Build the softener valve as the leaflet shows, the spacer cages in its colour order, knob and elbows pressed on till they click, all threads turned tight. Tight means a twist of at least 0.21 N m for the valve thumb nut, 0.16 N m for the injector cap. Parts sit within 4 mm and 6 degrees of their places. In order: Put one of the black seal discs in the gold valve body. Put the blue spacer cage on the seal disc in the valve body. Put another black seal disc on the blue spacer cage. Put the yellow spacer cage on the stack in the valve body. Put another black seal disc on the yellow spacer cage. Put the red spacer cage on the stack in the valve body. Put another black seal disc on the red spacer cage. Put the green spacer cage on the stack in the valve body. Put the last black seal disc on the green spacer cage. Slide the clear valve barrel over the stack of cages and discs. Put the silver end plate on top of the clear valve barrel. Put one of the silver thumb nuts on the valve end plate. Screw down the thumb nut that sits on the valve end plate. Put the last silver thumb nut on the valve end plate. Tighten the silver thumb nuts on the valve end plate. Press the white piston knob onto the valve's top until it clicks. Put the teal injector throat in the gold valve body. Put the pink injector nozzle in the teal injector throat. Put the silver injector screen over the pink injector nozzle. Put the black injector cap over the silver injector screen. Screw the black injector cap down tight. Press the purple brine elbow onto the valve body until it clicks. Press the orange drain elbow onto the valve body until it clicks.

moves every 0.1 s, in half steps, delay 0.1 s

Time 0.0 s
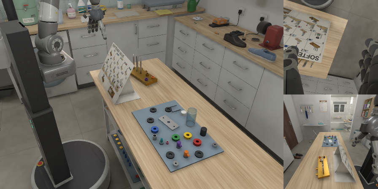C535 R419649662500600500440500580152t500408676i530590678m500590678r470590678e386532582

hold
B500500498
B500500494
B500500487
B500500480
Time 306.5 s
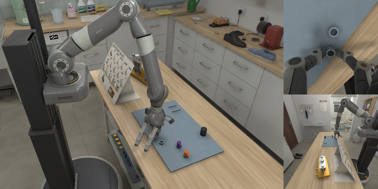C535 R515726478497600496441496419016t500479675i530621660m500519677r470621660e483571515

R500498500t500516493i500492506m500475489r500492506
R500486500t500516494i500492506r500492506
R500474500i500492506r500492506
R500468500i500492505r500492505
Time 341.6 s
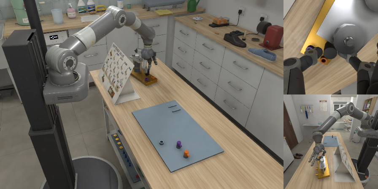C535 R509714643500600500521500598037t500468676i530615664m500528678r470612667e463595571

hold
Rt500505500m500497500
Rt500502499i500499500m500495498r500503497
Rt500505498i500494505m500490496r500499501
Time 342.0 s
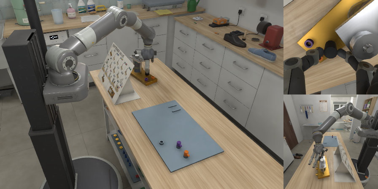C535 R509714643500600500510500599031t500472676i530624657m500526678r470622659e464595571

R500500500t500508497i500493506m500485495r500494505
R497500501500502500500i500492506r500492506
R498498499500532500500t500509497i500492506m500485495r500491507
R500498500500574500500i500492506r500492506
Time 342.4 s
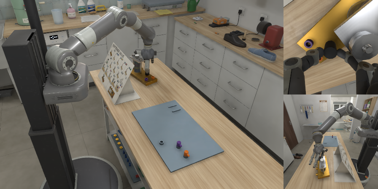C535 R509714643500600500521500598028t500472675i530615664m500524678r470614666e463595571

R500500500500598500500i500492505r500492505
R500498500500604500500i500492505m500486496r500496503
R500498500500604500500i500492505r500498501
R500500500500602500500t500508498i500493504m500488496r500497502
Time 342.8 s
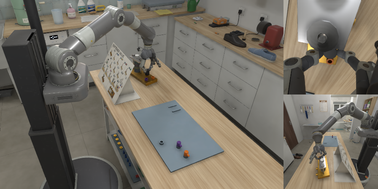C535 R509714643500600500583500555028t500472675i530606670m500523678r470609670e459594575

R500498500500570500500t500504499i500499501m500495498r500499501
R500498500500524500500t500499500i500504497m500501500
R500500500500470500500t500498500m500502500r500503498
R499498502500422500500t500497500m500503500r500505497
